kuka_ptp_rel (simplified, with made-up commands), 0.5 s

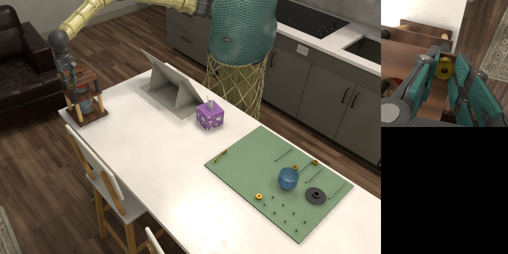R joints 119 42 38 56 126 78 119, 910 -582 288, 0 0 -100, 87 -49 0, 23. Torso joints 762. Base. Camera 1917 541 1250, -67 -30 -67, -42 91 1

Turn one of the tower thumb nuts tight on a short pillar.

PTP_REL {A1 0.14, A2 -0.43, A3 -0.89, A4 -0.30, A5 0.90, A6 -0.21, A7 7.72}
GRIP(0.1)
